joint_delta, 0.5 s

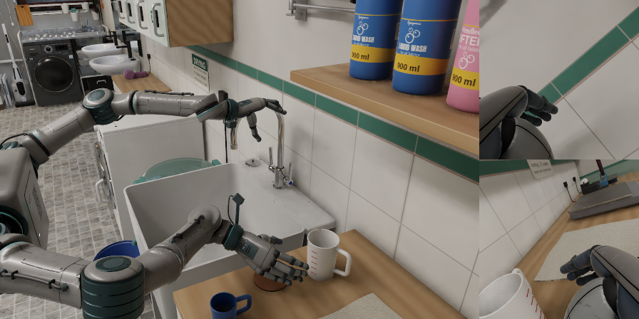R joints 96 48 70 102 -7 99 -35, 684 -257 974, 86 7 -50, 8 -100 -1, 93, tips 15 -10 122, 21 103 119, 4 105 123, -13 105 119, -28 102 98. L joints 113 24 71 67 29 53 -119, 805 107 1169, 62 5 -78, -78 -6 -63, 93, tips 15 11 122, 21 -104 119, 4 -105 123, -13 -105 119, -28 -102 98. Torso joints 787. Camera 310 -896 1593, 32 84 -44, 93 -37 -3

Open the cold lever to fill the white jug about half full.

R462437521381526435512500t500500500i500500500r500500500 L500502500503497500504500t500500500i500500500m500501500r500500500l500500500
